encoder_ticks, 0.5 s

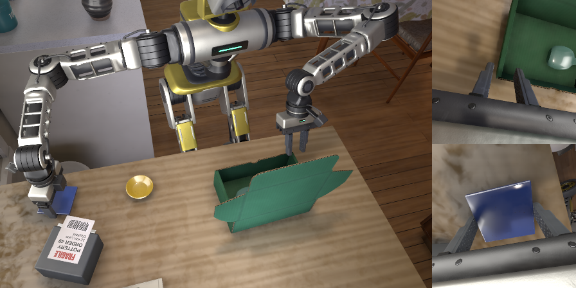R joints 122 102 -123 89 -97 88 -78, 294 -591 14, 0 0 -100, -92 39 0, 89. L joints 122 32 -115 121 -93 68 -96, 425 92 123, 38 -2 -93, -6 -100 0, 34. Torso joints 296. Base. Camera 882 -389 952, -53 26 -81, 36 93 6
3437,3212,643,3064,950,3048,1157,89,3433,2411,743,3419,991,2819,960,34,296,0,0,2048

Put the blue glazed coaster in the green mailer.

3440,3211,700,3070,949,3109,1157,82,3433,2412,743,3420,991,2819,960,34,296,0,0,2048
